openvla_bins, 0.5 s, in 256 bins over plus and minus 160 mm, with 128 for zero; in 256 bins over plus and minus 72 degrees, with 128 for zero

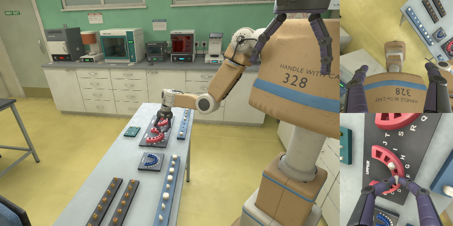R -49 109 1155, -18 88 44, 98 14 13, 2, tips 0 -9 145, 0 10 146. L 256 -112 421, 3 89 46, -65 -33 68, 126, tips 0 75 146, 0 -74 147. Base. Camera 679, -3 -89 -46

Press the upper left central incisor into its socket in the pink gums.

129 135 130 128 128 128 0 128 128 128 128 128 128 129 128 127 128 128 128 255 128 128 128 128 128 128 128 128 128
